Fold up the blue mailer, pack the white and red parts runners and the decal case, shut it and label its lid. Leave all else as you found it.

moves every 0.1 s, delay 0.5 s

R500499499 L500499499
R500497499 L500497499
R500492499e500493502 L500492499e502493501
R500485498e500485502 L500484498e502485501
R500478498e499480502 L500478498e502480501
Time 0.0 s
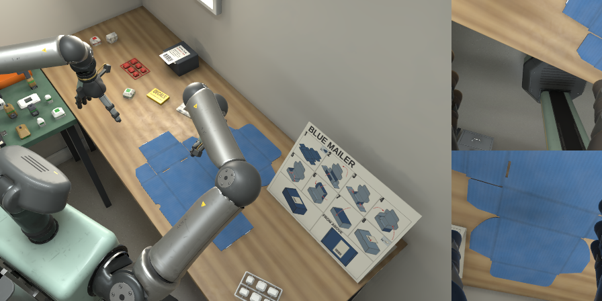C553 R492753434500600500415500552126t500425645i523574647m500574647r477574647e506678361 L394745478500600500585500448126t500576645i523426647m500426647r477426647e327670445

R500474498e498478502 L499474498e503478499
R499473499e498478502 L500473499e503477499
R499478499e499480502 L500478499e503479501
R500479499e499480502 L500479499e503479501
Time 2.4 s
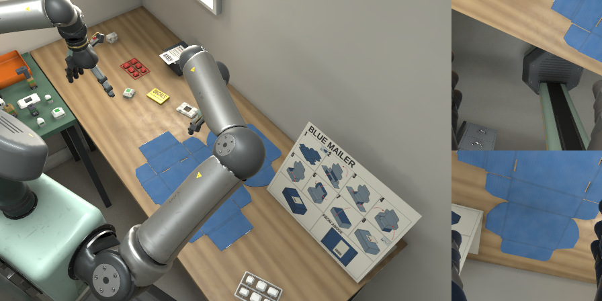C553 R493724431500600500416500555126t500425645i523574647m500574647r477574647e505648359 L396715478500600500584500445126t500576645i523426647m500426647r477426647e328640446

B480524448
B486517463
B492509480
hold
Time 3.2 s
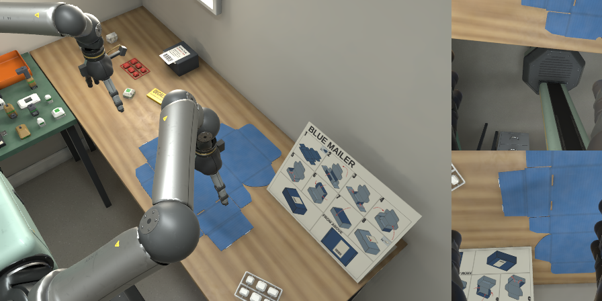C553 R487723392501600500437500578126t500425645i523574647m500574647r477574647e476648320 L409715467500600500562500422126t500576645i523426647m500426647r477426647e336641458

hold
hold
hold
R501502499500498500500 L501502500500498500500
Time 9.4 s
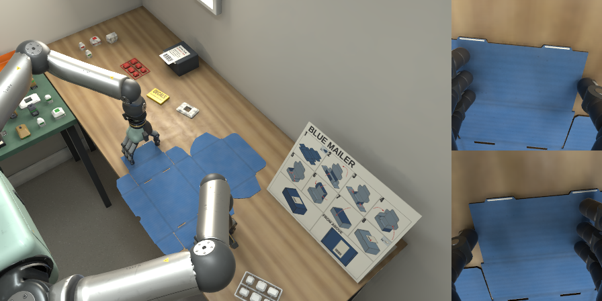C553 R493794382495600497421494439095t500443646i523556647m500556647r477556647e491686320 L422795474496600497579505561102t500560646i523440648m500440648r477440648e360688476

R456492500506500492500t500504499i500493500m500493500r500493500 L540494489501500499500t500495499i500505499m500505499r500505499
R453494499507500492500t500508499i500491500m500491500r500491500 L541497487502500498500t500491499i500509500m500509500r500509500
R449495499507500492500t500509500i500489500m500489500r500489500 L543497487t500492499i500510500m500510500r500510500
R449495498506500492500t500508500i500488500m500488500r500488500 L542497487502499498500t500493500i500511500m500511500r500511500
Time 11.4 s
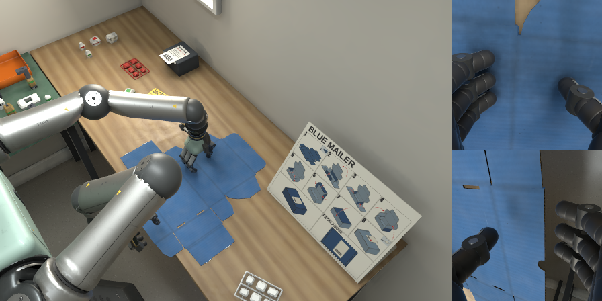C553 R437788387535590527429544445055t500462645i523535647m500535647r477535647e463672362 L475795462500600500579500562060t500540645i523462646m500462646r477462646e407698442

R499499499
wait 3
R501512501501500499500 L499504499i500500501
R502524502502500498500 L499505499
R504524503502500498500
R506516505 Lm500500501
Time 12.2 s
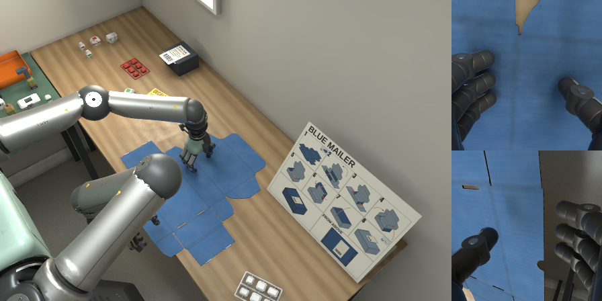C553 R437788387535590527429544445055t500463645i523535646m500535646r477535646e464672362 L475795462500600500579500561060t500540645i523462646m500462646r477462646e407699441

R512507510
R517499512 Li500500501
R514488510499500501500
R508476507498500502500e509476482
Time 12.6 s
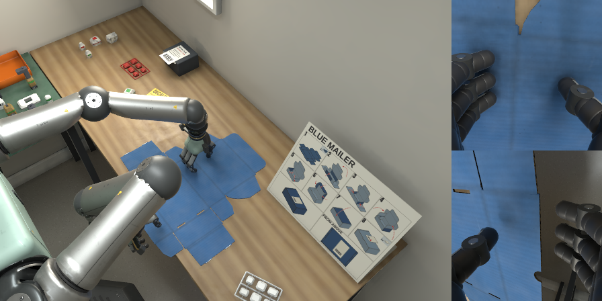C553 R438794388536589528430546445055t500463645i523535646m500535646r477535646e463677365 L475795462500600500579500562060t500540645i523462646m500462646r477462646e407699441

R507463506497500503500e510466475
R509454508497501505500e513462465
R513451510496501506500
R516451513496500506500
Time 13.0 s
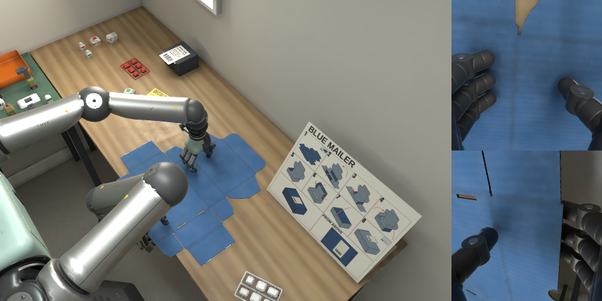C553 R444797392537589528430546446055t500463645i523535646m500535646r477535646e466681363 L475795462499600500579501562060t500540645i523462647m500462647r477462647e408699441

R521453518495500506500 Li500499501
R525458520495500506500 L498506499
R529460524495500506500 Lm500499500
R532464526496500506500e499489490
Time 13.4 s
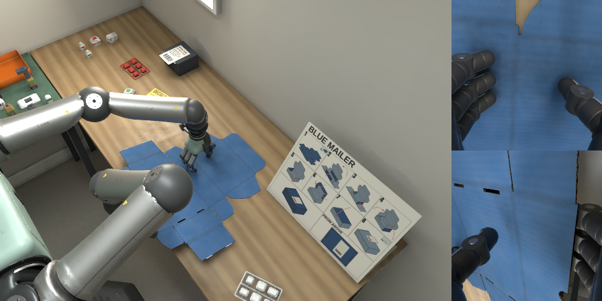C553 R447780395532592525427540444056t500463645i523536646m500536646r477536646e470667352 L475795462499600500579501562059t500540645i523462647m500462647r477462647e408699440

R534470527496500506500i500499500e495492500 Lm500498500
R537474529496500505500m500499500r500499500 Li500498500
R537482530496500505500
R538487531496500505500i500498500m500498500
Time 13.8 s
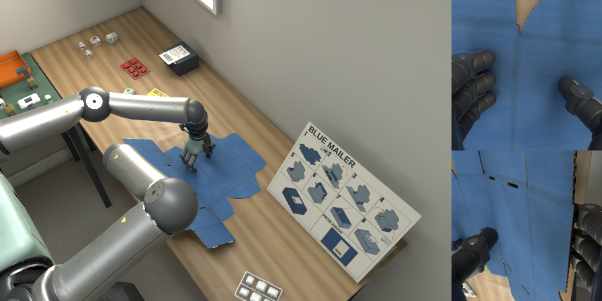C553 R457761403523596518424530442056t500462645i523536646m500536646r477536646e474657337 L475795462499600500579501562059t500540645i523463647m500463647r477462647e408699440

R538492531496500505500r500498500 Li500498501m500498501
R537497530497501504500 Li500498501m500498501
R532501526498501502500r500499500
R522502518 Li500498501m500498501
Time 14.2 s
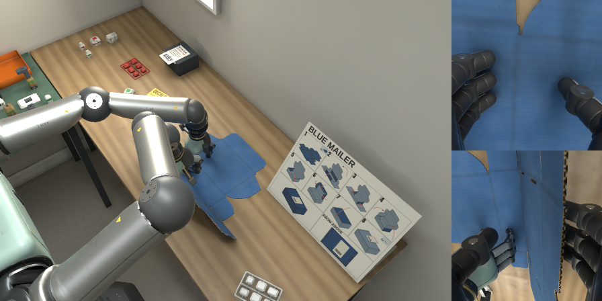C553 R472749414515598512422519440056t500463645i523536647m500536647r477536647e473653336 L475795462499600500579501562059t500540645i523463646m500463646r477462646e408699441

R496500497 Lt500501500r500501500
R470499476502500498500e515485471 Li500498501
R458501465503500496500e519483461
R456506464504500495500i500501500e516489465 L498504498501498499500t500503500i500497501m500497501r500499500
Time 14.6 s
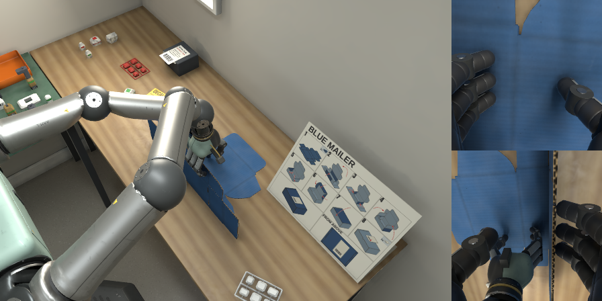C553 R488746427507600506421509439055t500463645i523535647m500535647r477536647e468658349 L475795462499600500579500562059t500539645i523462646m500462646r477461646e407699441

R457514466504500495500m500501500e513496474 L494496495500488499500t500506500i500492500m500492500r500495500
R460519469503500496500 L490487491500476499500t500502500i500494500m500494500r500498500
R468517476502500498500 L486479489500467499500t500504500i500495500m500495500r500496500
R475515481501500498500 L482477484500461499500t500506500i500496500m500496500r500494500e480486523
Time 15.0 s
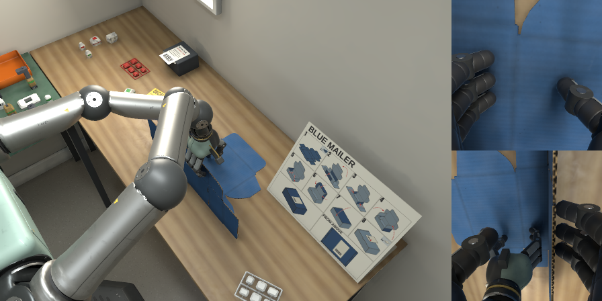C553 R484747424509599507421511439055t500462645i523535647m500535647r477535647e468658348 L475795462499600500579501562059t500539645i523462647m500462647r477462647e407699441

R482513487501500498500 L479480478500455500500t500509500i500493500m500493500r500491500
R487512490501500499500 L476482475500451500500t500509500i500493500r500491500
R490510492 L476485475499452501500
R491509492501500499500 L478484476499453500500r500497500e485491512
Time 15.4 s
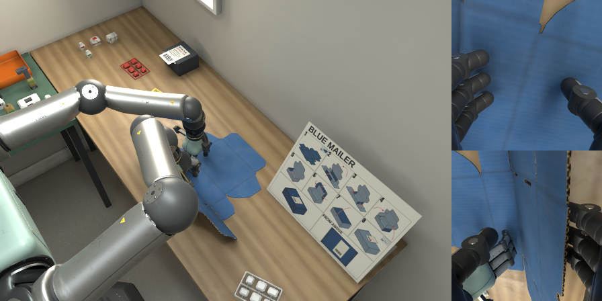C553 R467753410516598512422520440055t500463645i523536647m500536647r477535647e474655336 L473792460500600500562500579068t500543645i523457647m500457647r477459647e404697445

R492508493 L482489479499460500500e491480505
R493507493500500500500 L484494483499469501500e493483503
R493510494499500501500 L486506486498478500500e496492502
R492516494498500502500 L487520489497486499500e494501505
